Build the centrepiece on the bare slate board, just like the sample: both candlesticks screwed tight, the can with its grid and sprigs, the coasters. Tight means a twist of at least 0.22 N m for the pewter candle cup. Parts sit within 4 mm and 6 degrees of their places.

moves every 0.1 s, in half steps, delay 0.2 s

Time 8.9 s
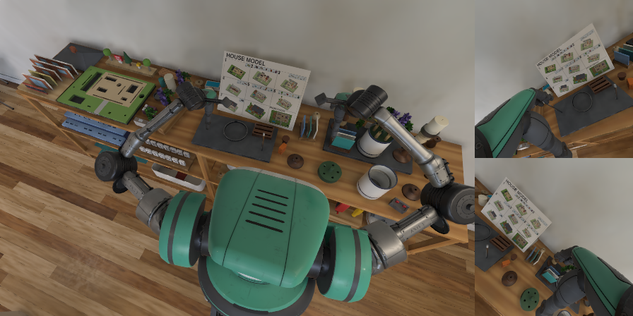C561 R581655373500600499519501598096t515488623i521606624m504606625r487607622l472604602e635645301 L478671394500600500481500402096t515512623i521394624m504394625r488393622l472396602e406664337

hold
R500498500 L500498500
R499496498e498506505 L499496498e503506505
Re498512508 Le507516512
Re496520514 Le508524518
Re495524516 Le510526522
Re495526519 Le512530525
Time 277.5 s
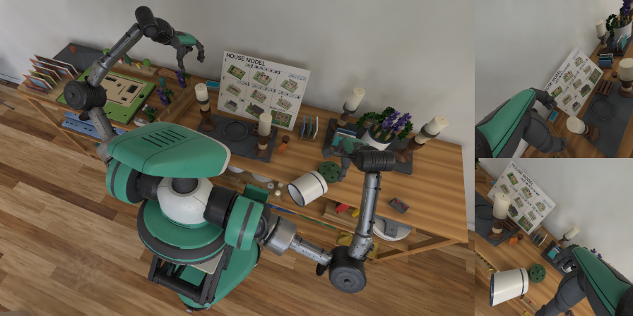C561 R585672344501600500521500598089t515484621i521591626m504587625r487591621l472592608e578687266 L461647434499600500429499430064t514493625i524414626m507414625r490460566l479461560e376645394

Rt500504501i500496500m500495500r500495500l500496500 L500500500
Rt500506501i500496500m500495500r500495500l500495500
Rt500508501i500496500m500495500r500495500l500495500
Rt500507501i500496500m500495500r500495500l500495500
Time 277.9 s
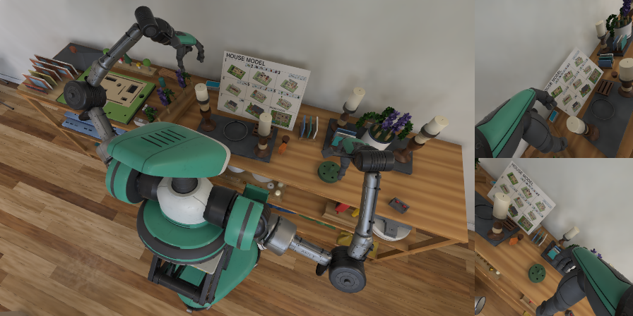C561 R585672344501600500521500598077t515491624i521586626m504580625r487584621l472582609e578687266 L461647434499600500429499430064t514493625i524414626m507414625r490460566l479461560e375644394

Rt500505500i500496500m500495500r500495500l500495500
Rt500504500i500495500m500495500r500495500l500495500
Rt500504500i500495500m500495500r500495500l500495500
Rt500505500i500495500m500495500r500495500l500495500
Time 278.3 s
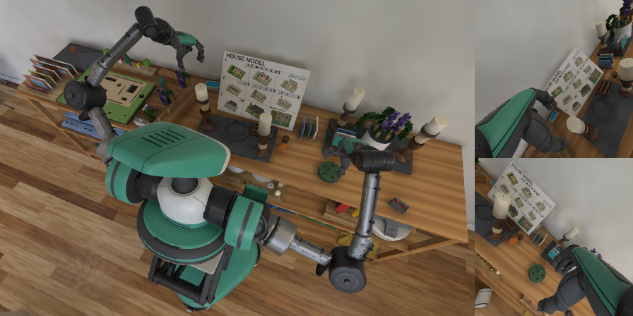C561 R585672344501600500521500598063t515499625i521581626m504574625r488578621l472575609e578687266 L460647434499600500429499430064t514493625i524414626m507414625r490460566l479461560e375645394

Rt500505500i500495500m500495500r500495500l500495500
Rt500505500i500495500m500495500r500495500l500495500
Rt500505500i500494500m500495500r500495500l500495500
Rt500506500i500494500m500495500r500495500l500495500
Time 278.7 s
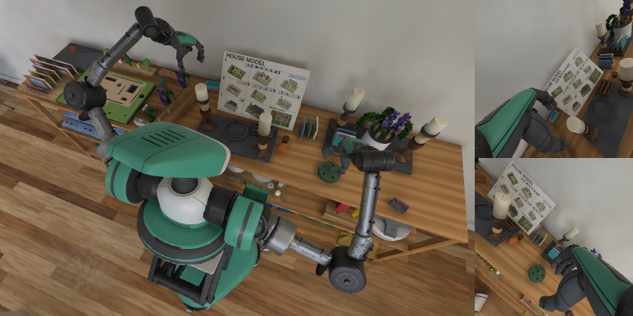C561 R585672344501600500521500598051t515505625i521575626m504568625r488572621l472569609e578687266 L460647434499600500429499430064t514493625i524414626m507414625r490460566l479461560e375645394

Rt500506500i500494500m500495500r500495500l500495500
Rt500507500i500494500m500495500r500496500l500495500
Rt500508500i500494500m500495500r500495500l500495500
Rt500508500i500494500m500494500r500495500l500495500
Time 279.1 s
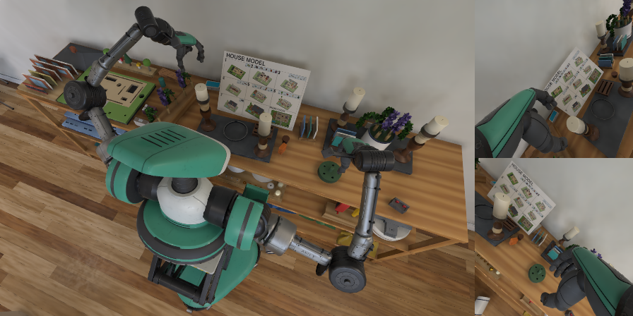C561 R585672344501600500521500598038t515512625i521568626m504562626r488566621l472563609e578687266 L460647434499600500429499430064t514493625i524414626m507414625r490460566l479461560e375645394

Rt500508500i500494500m500494500r500495500l501495500
Rt500508500i500494500m500494500r500495500l501495500
Rt500507500i500494500m500495500r500495500l500495500
Rt500507500i500494500r500495500l500497500
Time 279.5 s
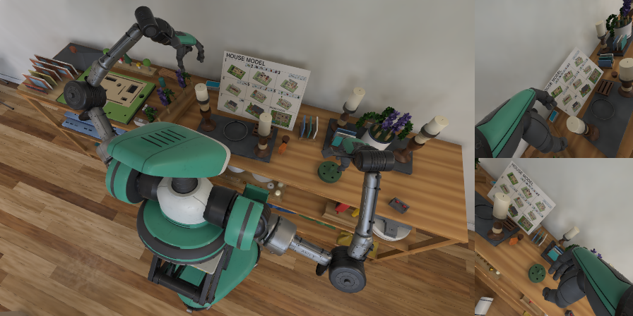C561 R585672344501600500521500598021t515521625i521560626m504555626r488560621l472557609e578687266 L460647434499600500429499430064t514493625i524414626m507414625r490460566l479461560e375645394

Rt500507500i500493500r500495500
Rt499508500r500495500
Rt499507500
Rt500507499
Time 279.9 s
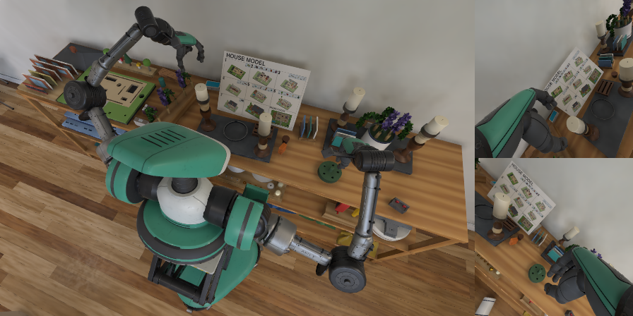C561 R585672344501600500521500598007t516530625i521553626m504551626r487554622l472553609e578687266 L460647434499600500429499430064t514493625i524414626m507414625r490460566l479461560e375645394

Rt500507500
Rt500506500
Rt500505500
Rt501506498i500497499m500498499
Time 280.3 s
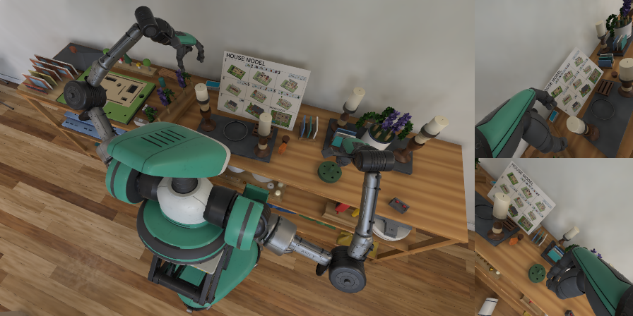C561 R585672344501600500521500598000t515538625i521551626m504551626r488551621l472553609e578687266 L460647434499600500429499430064t514493625i524414626m507414625r490460566l479461560e375645394

Rt501512496i500493497m500497498
Rt501513495i499492497m500497498
Rt501506498i499496498m500499499
Rt501502499i499497499
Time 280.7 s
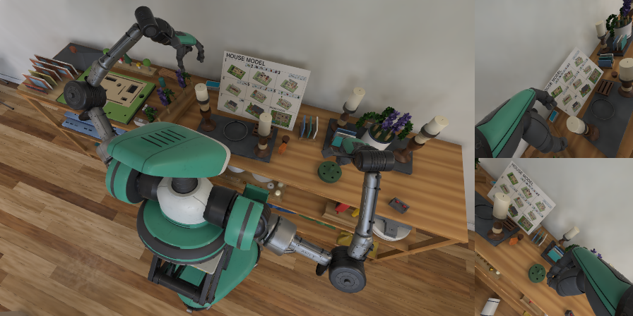C561 R585672344501600500521500598000t515542624i521551626m504549625r488551621l472553609e578687266 L460647434499600500429499430064t514493625i524414626m507414625r490460566l479461560e375645394

Ri500497499
hold
Ri500497499
Rt500503499
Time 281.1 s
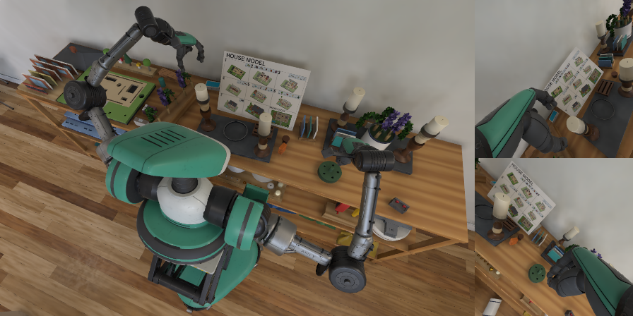C561 R585672344501600500521500598000t515541624i521551626m504549624r488551621l472553609e578687266 L460647434499600500429499430064t514493625i524414626m507414625r490460566l479461560e375645394

hold
hold
hold
hold
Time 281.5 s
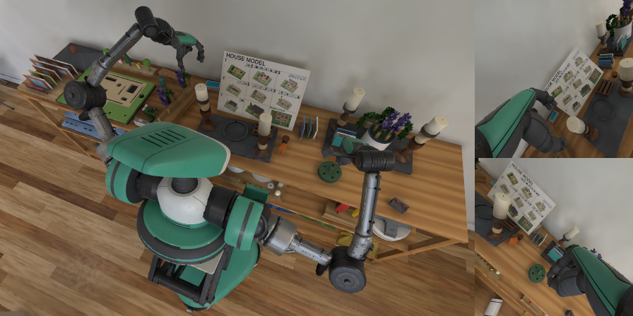C561 R585672344501600500521500598000t515541624i521551626m504549624r488551621l472553609e578687266 L460647434499600500429499430064t514493625i524414626m507414625r490460566l479461560e375645394

hold
Rt501503499
hold
hold
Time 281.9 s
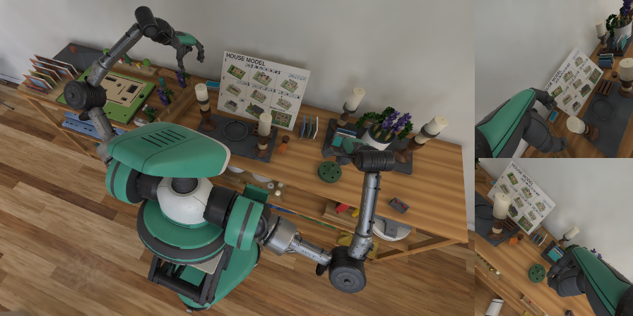C561 R585672344501600500521500598000t515541624i521551626m504549624r488551621l472553609e578687266 L460647434499600500429499430064t514493625i524414626m507414625r490460566l479461560e375645394

hold
hold
hold
hold
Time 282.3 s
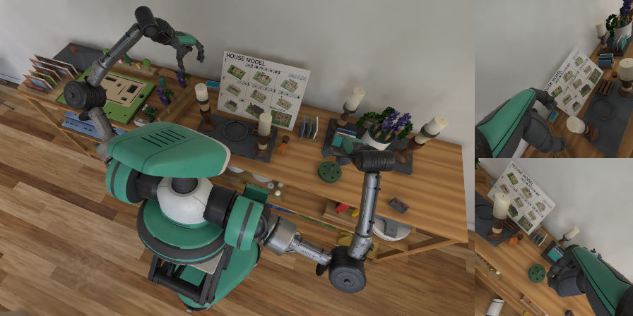C561 R585672344501600500521500598000t515541624i521551626m504549624r488551621l472553609e578687266 L460647434499600500429499430064t514493625i524414626m507414625r490460566l479461560e375645394

hold
hold
hold
hold
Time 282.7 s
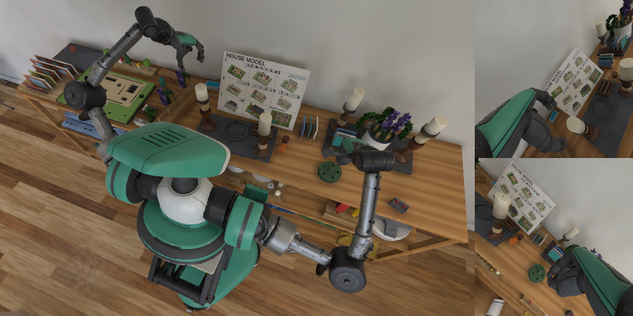C561 R585672344501600500521500598000t515541624i521551626m504549624r488551621l472553609e578687266 L460647434499600500429499430064t514493625i524414626m507414625r490460566l479461560e375645394

hold
R500498500499500498500
R500496500498498497500
R500494500497496495500
R501494502497496495500e502488499
R499494503497496495500e502484499
R498494505496496493500e504482503
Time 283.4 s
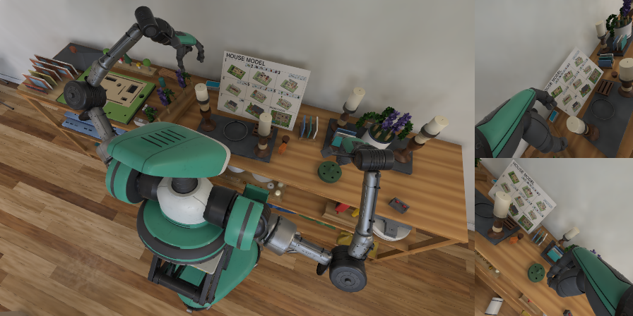C561 R585672344503600499519501598000t515541624i521551626m504549624r488551621l472553609e579686266 L460647434499600500429499430064t514493625i524414626m507414625r490460566l479461560e375645394

R498492505495494491500
R498490508494492490500e505482509
R496490509494490490500e504478507 Le499496498
R495490512493488488500e503478510
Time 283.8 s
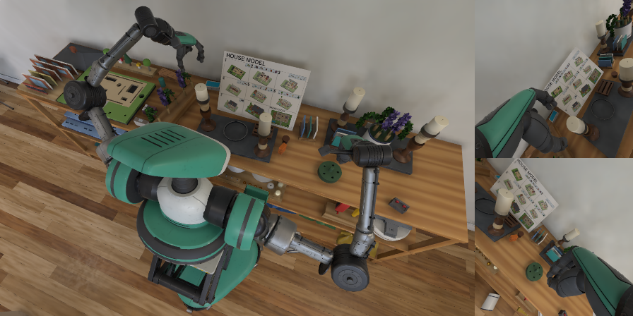C561 R586670345508600496516503599000t515541624i521551626m504549624r488551621l472553609e579683267 L460647434499600500429499430064t514493625i524414626m507414625r490460566l479461560e375645394

R494494515491488489500e504482516
R493490520494486490500e506482519
R491494521492484491500e507484521
R489494522492482491500e507484524
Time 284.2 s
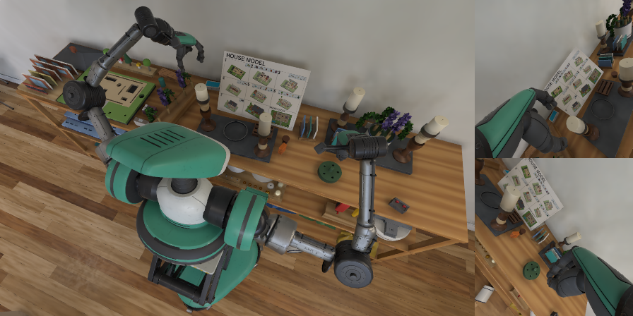C561 R585668347516598492509507599000t515541624i521551626m504549624r488551621l472553609e580678269 L460647434499600500429500430064t514493625i524414626m507414625r490460566l479461560e375644394

R489496522494482490500e509486525
R489500525495480491500
R486502528494478494500
R487506530494478494500e509498532
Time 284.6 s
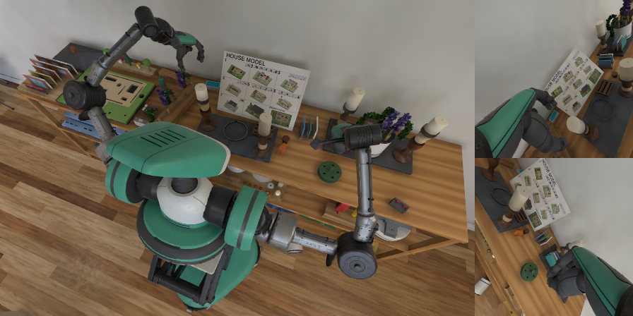C561 R583667352524596490497512599000t515541624i521551626m504549624r488551621l472553609e582675274 L460647434499600500429500430064t514493625i524414626m507414625r490460566l479461560e375644394

R489508529495478496500e509500527
R489512529497478499500e507500521
R490514526498476501500e506500515
R490520524499476503500e512534541 Le498500501
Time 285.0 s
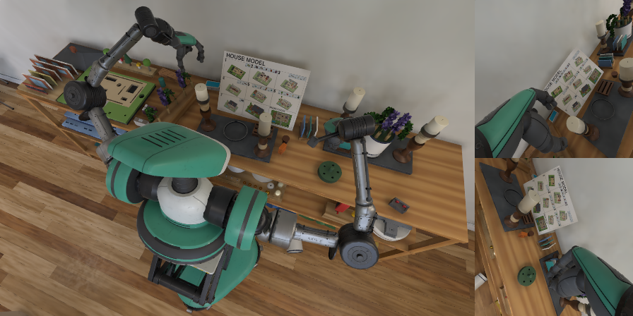C561 R581669358530595490482516597000t515541624i521551626m504549624r488551621l472553609e584674280 L460647434499600500429499430064t514493625i524414626m507414625r490460566l479461560e376645394

R496524521498478505500e510546547
R499536523500478509500e509562545
R507552521501476513500e506574536
R515556514503478517500e501578527
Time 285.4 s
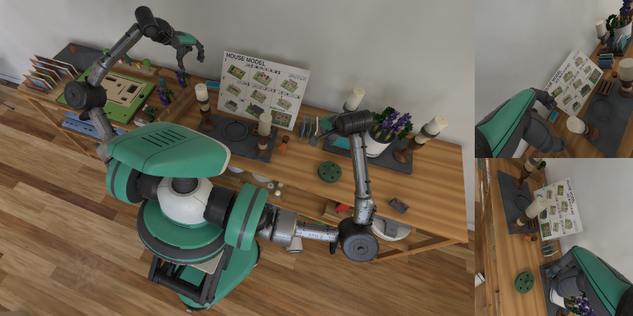C561 R579670363532595493468517593000t515541624i521551626m504549624r488551621l472553609e585675285 L461647434499600500429500430064t514493625i524414626m507414625r490460566l479461560e376644394

R519554505503482517500e497572515
R520544498502488515500
R520542491502492512500
R524544486502496512500e487550489
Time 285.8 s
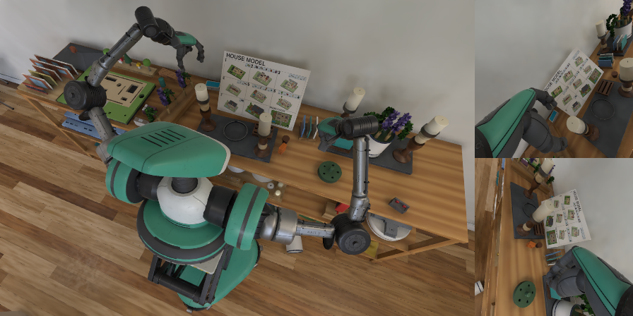C561 R581680366523597499454512588000t515541624i521551626m504549624r488551621l472553609e586689290 L461647434499600500429499430064t514493625i524414626m507414625r490460566l479461560e375645394

R529548479502498512500e485546477
R533550472502500512500e483542473
R533552465501502513500e481544470
R535550460500506512500e479538466
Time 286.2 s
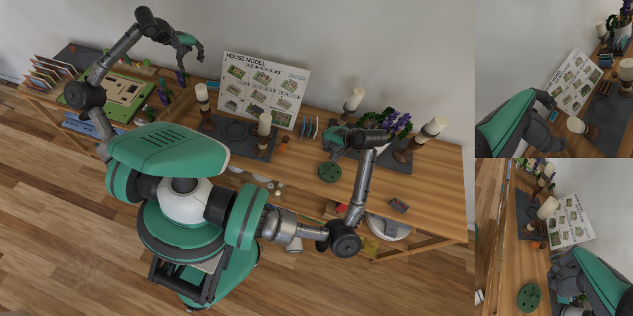C561 R585689364514599502449505586000t515541624i521551626m504549624r488551621l472553609e583700288 L460647434499600500429500430064t514493625i524414626m507414625r490460566l479461560e375644394

R536548454499508510500e476534461
R537546447499508507500e475530459
R537544443498510505500e473524456
R535544439496510505500e472520454
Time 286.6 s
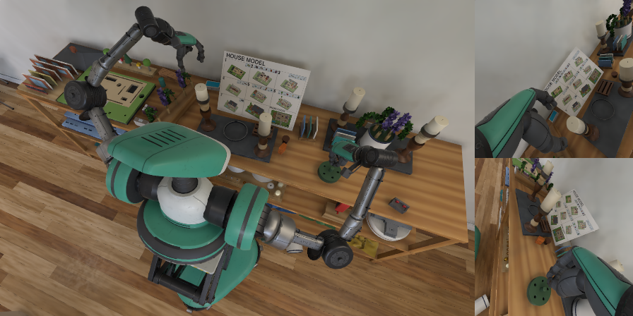C561 R592700356505600502452500588000t515541624i521551626m504549624r488551621l472553609e578709281 L461647434499600500429499430064t514493625i524414626m507414625r490460566l479461560e376645394

R533538436496512505500e472514454
R529536433495512503500e472512454
R527530434496512500500e474506455
R525524435496512500500e475500456
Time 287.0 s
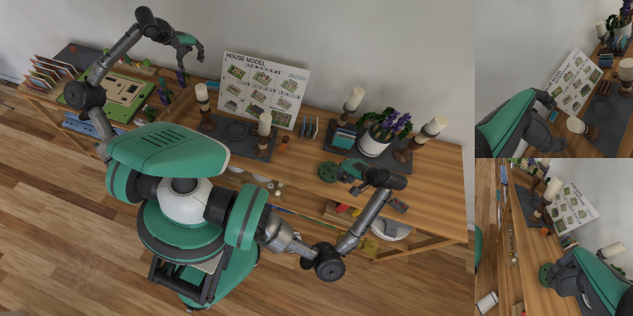C561 R599709343501600501459499591000t515541624i521551626m504549624r488551621l472553609e572714272 L461647434499600500429499430064t514493625i524414626m507414625r490460566l479461560e375644394

R522520437493512499500e476498461
R518516439493510499500e478496464
R516514443495508498500e479494466
R513510449495508498500e481494470
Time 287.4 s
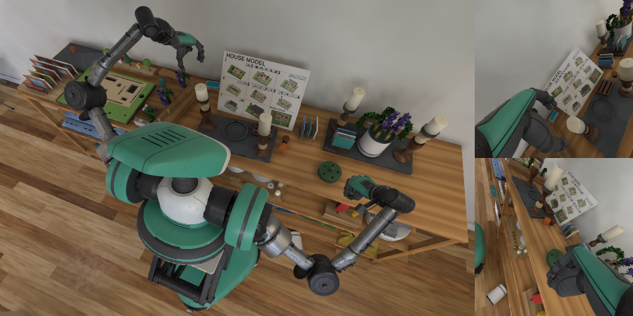C561 R605715329500600498467502594000t515541624i521551626m504549624r488551621l472553609e567714263 L461647434499600500429499430064t514493625i524414626m507414625r490460566l479461560e376645394

R511506455494508497500e484492475
R510504460495506498500e485494478
R506502467496504497500e487494482
R504502475497504499500e489494485
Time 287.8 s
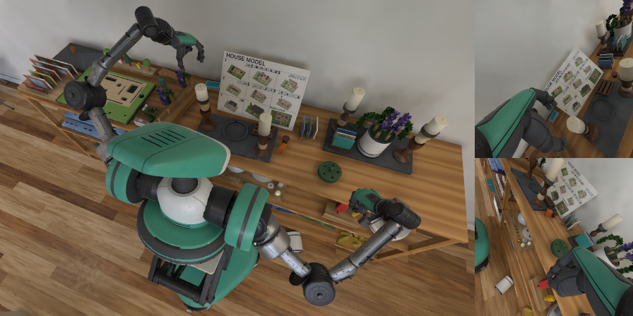C561 R608717318501600494473506596000t515541624i521551626m504549624r488551621l472553609e563713257 L460647434499600500429499430064t514493625i524414626m507414625r490460566l479461560e376645394

R502500483497504499500
R501500490
hold
hold
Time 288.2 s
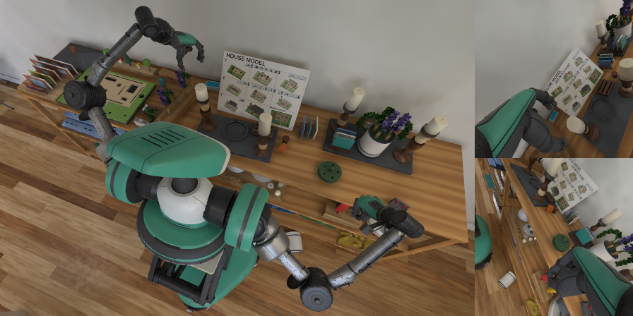C561 R609717312502600492476508597000t515541624i521551626m504549624r488551621l472553609e560712254 L460647434499600500429500430064t514493625i524414626m507414625r490460566l479461560e375644394

hold
R500498500
hold
R500496500
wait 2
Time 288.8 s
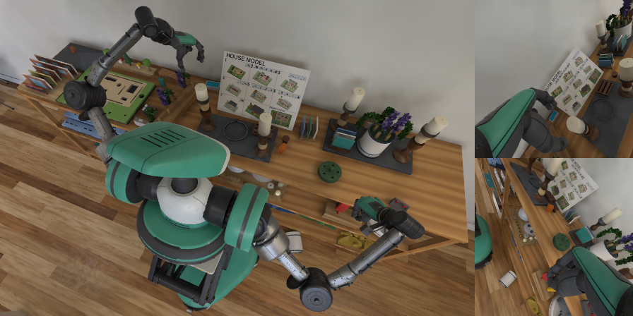C561 R609717312502600492476509597000t515541624i521551626m504549624r488551621l472553609e560712254 L460647434499600500429499430064t514493625i524414626m507414625r490460566l479461560e375644394

hold
R498512497499496498500t500496502i500504501m500508503r499507502l498506501e493492488
R495526491497492499500t499468503i502534502m499537503r497537503l493532500e484488475
R489550485496488500500t500437492i502562492m499567492r499567491l493558487e475480464
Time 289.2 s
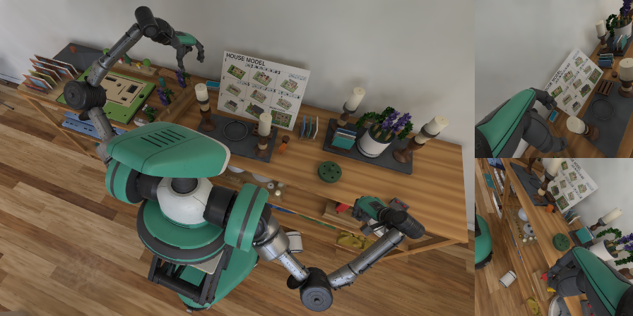C561 R609717312502600492476509597000t515541624i521551626m504549624r487551622l472553609e561712254 L460647434499600500429499430064t514493625i524414626m507414625r490460566l479461560e375644394

R486568480495482498500t500432483i500571480m500567483r499567482l498558479e467492466
R482588476494476497500t499454481i498546480r503542482l503536479e461506471
R480602472494474497500t500480487l502516486
R476610474494472497500t501494494m501506496r502505496l503508492
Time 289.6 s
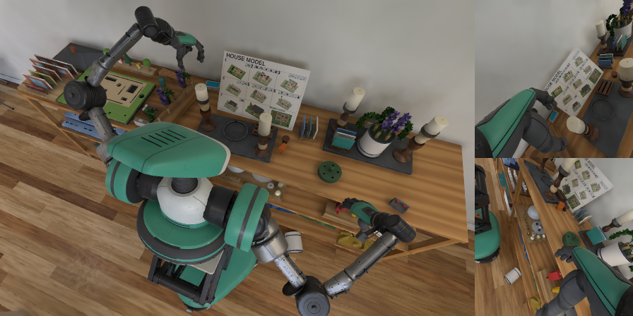C561 R607729308504599489466512593096t515476617i522618616m503618617r485620613l466613596e556709248 L460647434499600500429499430064t514493625i524414626m507414625r490460566l479461560e376645394

R475610480493470495500m501503498
R474610490492470493500
R473610497492470493500m500501499e483506494
R472610504492470493500e491502496
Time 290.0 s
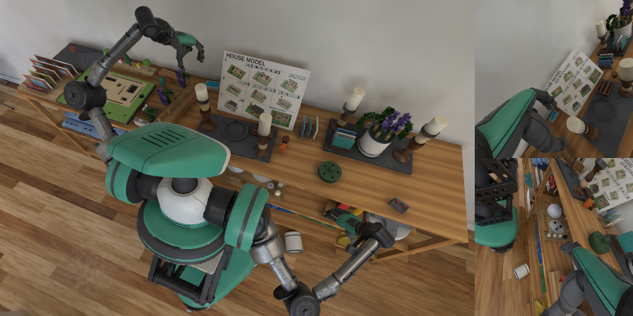C561 R602752303510598484448518583096t515465608i521628608m504629610r488629606l470623586e548713244 L461647434499600500429499430064t514493625i524414626m507414625r490460566l479461560e376645394

R472610507492468493500
R471610510493468492500
R471610510495468491500
R469610510494470490500
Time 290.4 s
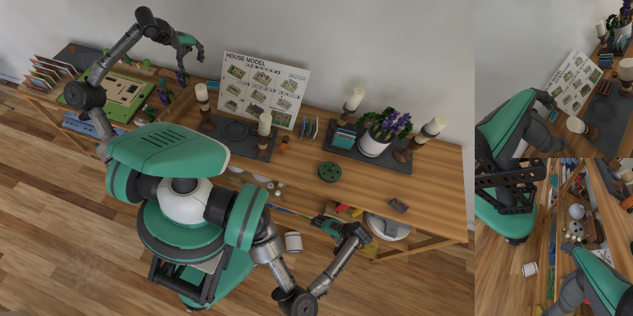C561 R596775304518596481432526568096t515465607i521629608m504630609r488629606l470623586e546714244 L460647434499600500429499430064t514493625i524414626m507414625r490460566l479461560e375645394

R469610510494470490500
R468608513495470491500
R465608515495470491500
R464606518496470489500
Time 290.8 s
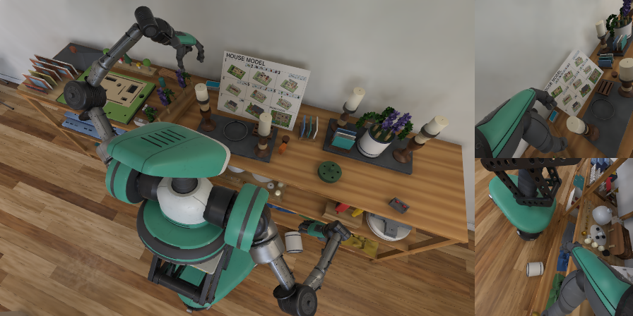C561 R591799306529594482421534550096t515465607i521629608m504630609r488630606l470623586e547717246 L460647434499600500429500430064t514493625i524414626m507414625r490460566l479461560e375645394

R463606521496470489500
R463606521499470489500
R462608522499470489500
R461608520499470489500
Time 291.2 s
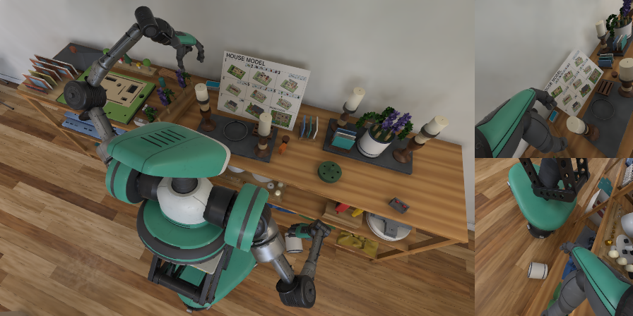C561 R584821310540591485415542530096t515465607i521629608m504630609r488630606l470623586e549723252 L460647434499600500429500430064t514493625i524414626m507414625r490460566l479461560e376645394

R463604521499470489500
R467594519500474491500e474550547
R472580516500478491500e473542543
R478558510501484493500e479528532
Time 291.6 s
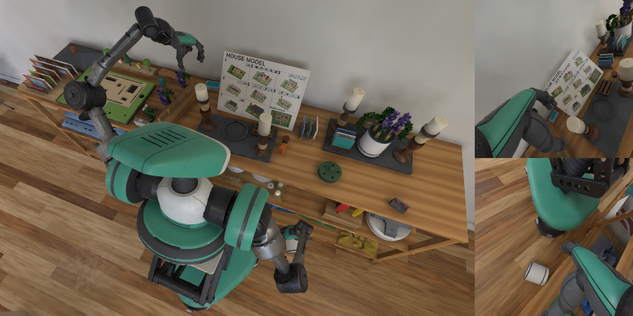C561 R577844314549587493414549511096t515465607i521629608m504630609r488630606l470623586e547733262 L460647434499600500429500430064t514493625i524414626m507414625r490460566l479461560e376645394

R487534505503490496500
R492516502502494499500
R497506502500498500500
R500500500
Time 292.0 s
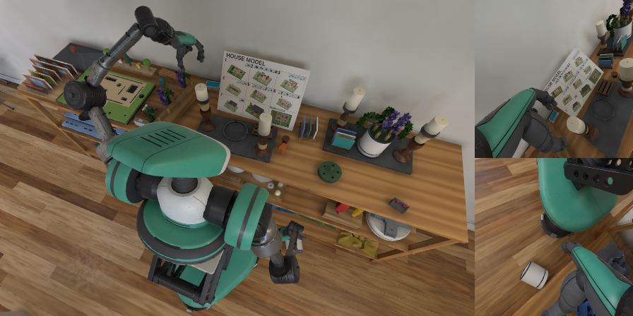C561 R573855316553585499415553502096t515465607i521629608m504630609r488630606l470623586e543740270 L460647434499600500429500430064t514493625i524414626m507414625r490460566l479461560e375644394

hold
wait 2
B500497500
B500487500
B500473500
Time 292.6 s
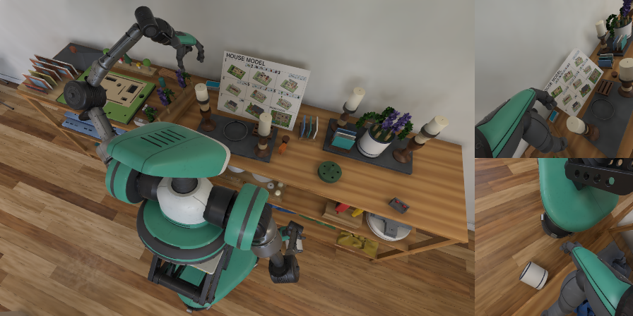C561 R573855316553585499415553502096t515465607i521629608m504630609r488630606l470623586e542740270 L460647434499600500429499430064t514493625i524414626m507414625r490460566l479461560e375645394

B501460500
B501451501
B501447501
B500448501
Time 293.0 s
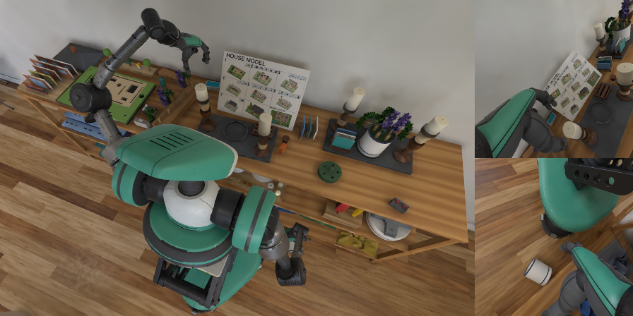C561 R582854313553585499415553502096t515465607i521629608m504630609r488630606l470623586e551740267 L468647431500600500429500430064t514493625i524414626m507414625r490460566l479461560e384645391

B501454500
B501464500
B500477500
hold
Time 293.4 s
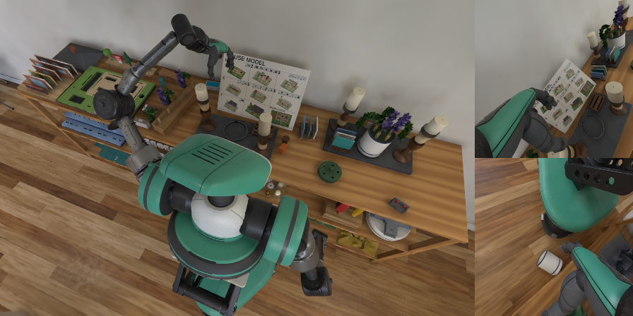C561 R602855305553585499415553502096t515465607i521629608m504630609r488630606l470623586e572740259 L490647422499600500429499429064t514493625i524414626m507414625r490460566l479461560e404645383

hold
hold
hold
hold
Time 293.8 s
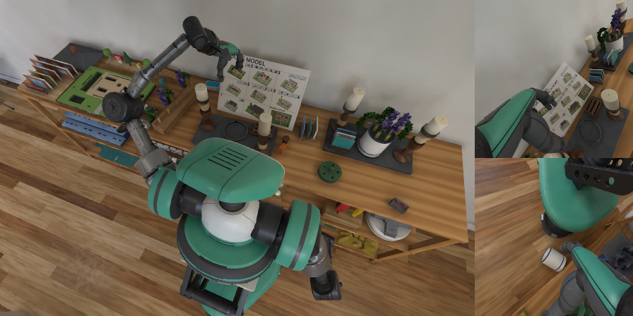C561 R607855303553585499415553502096t515465607i521629608m504630609r488630606l470623586e577740257 L495647420499600500429499429064t514493625i524414626m507414625r490460566l479461560e410644381

hold
hold
hold
hold
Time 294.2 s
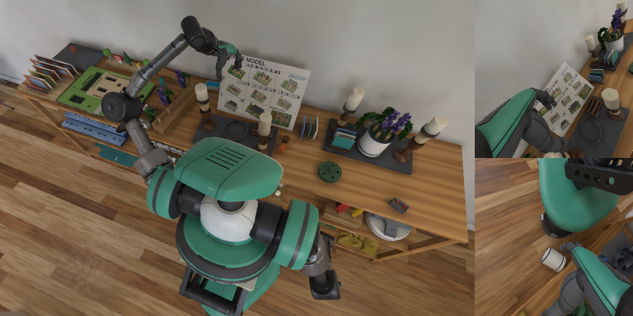C561 R607855303553585499415553502096t515465607i521629608m504630609r488630606l470623586e577740257 L495647421499600500429499430064t514493625i524414626m507414625r490460566l479461560e410645381

hold
hold
R499504498 L500504500e502512508
R498514497e514506501 L501516502e510536522
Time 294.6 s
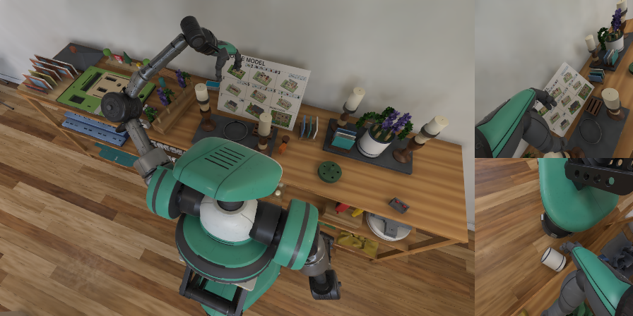C561 R607855303553585499415553501096t515465607i521629608m504630609r488630606l470623586e577740257 L494647421499600500429499429064t514493625i524414626m507414625r490460566l479461560e410645381

R498528497498500501500e526516501 L501534506498500501500e515560535
R501542497e529528502 L502546508e520576539
R499552498e526536506 L503554505498500501500e521584541
R499556498e524538510 L503558501e517584539
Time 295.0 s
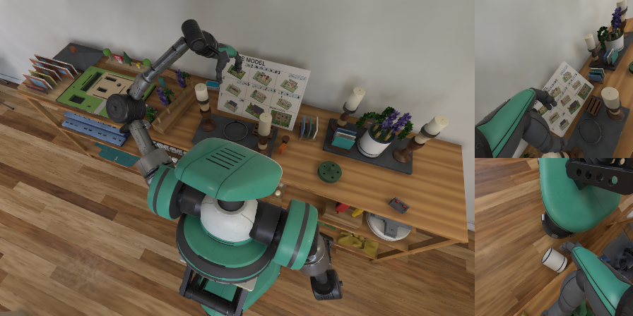C561 R607858303553585499415553501096t515465607i521629608m504630609r488630606l470623586e579742258 L495651421499600500429499429064t514493625i524414626m507414625r490460566l479461560e411651385

R499548498500500500500e521536509 L502550499e517574534
R499540498e520534503 L500540500e516562528
R500538500e519534501 L500538500e517560527
R501542497e520536503 L500544500498500501500e518564529
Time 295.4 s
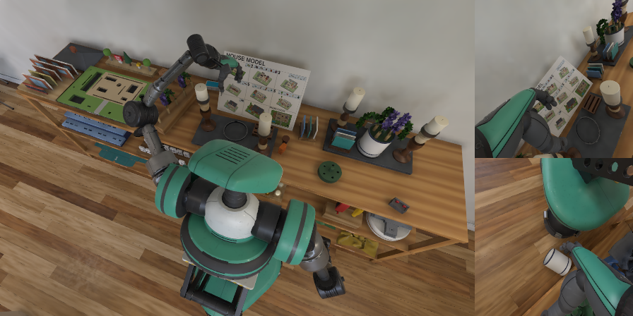C561 R607869302553585498415553501096t515465607i521629608m504630609r488630606l470623586e584750259 L495663422499600499429499429064t514493625i524414626m507414625r490460566l479461560e414668393

R500542500e521536504 L500544500e520564528
R500542500e522534506 L500542500e520562528
R500538500e521532504 L500536500e522556527
R501538502e522532506 L501538497e522556527
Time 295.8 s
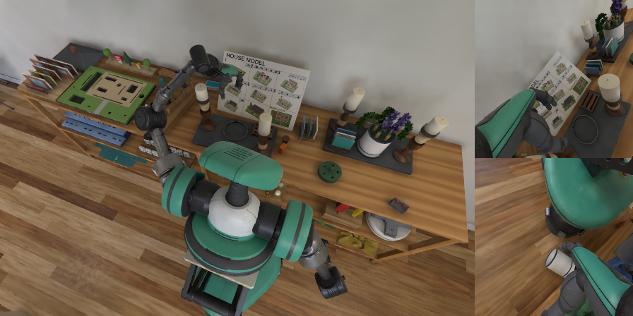C561 R607878302553585498415553501096t515465607i521629608m504630609r488630606l470623586e588757260 L495672422499600499429498429064t514493625i524414626m507414625r490460566l479461560e418682398

R500538500e524532505 L501536497e522556527
R501540502e526532509 L499540498e526560529
R502538503e528530509 L498536497e524554526
R503534505e534526511 L497530495503500501500e516544521
